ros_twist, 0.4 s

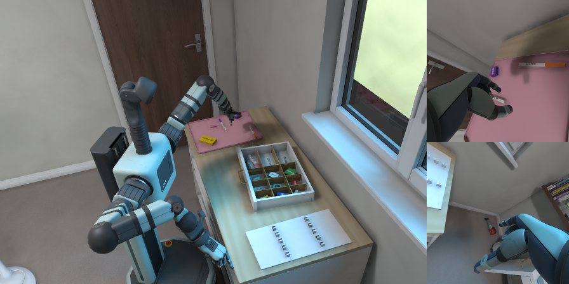R 440 -331 992, 1 0 -100, 97 -25 1, 61, tips 13 -11 103, 12 90 104, 5 37 62, -8 34 55. L 258 704 860, 0 0 -100, -3 -100 0, 22, tips 13 -15 104, 13 -63 105, 5 -37 62, -8 -34 56. Base. Camera 680 -967 2025, -25 76 -60, 96 25 -9

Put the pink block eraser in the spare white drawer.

right_twist: {linear: {x: 0.000, y: 0.000, z: 0.000}, angular: {x: 0.00, y: 0.00, z: 0.00}}
right_gripper: {position: 0.061}
right_thumb: {thumb_x: 0.000, thumb_y: 0.000, thumb_z: 0.000}
right_index: {index_x: 0.000, index_y: 0.000, index_z: 0.000}
right_middle: {middle_x: 0.000, middle_y: 0.000, middle_z: 0.000}
right_ring: {ring_x: 0.000, ring_y: 0.000, ring_z: 0.000}
left_twist: {linear: {x: -0.196, y: 0.126, z: 0.000}, angular: {x: 0.02, y: -0.01, z: 0.54}}
left_gripper: {position: 0.022}
left_thumb: {thumb_x: 0.000, thumb_y: 0.000, thumb_z: 0.000}
left_index: {index_x: 0.000, index_y: 0.000, index_z: 0.000}
left_middle: {middle_x: 0.000, middle_y: 0.000, middle_z: 0.000}
left_ring: {ring_x: 0.000, ring_y: 0.000, ring_z: 0.000}
cmd_vel: {linear: {x: 0.000, y: 0.000}, angular: {z: 0.000}}
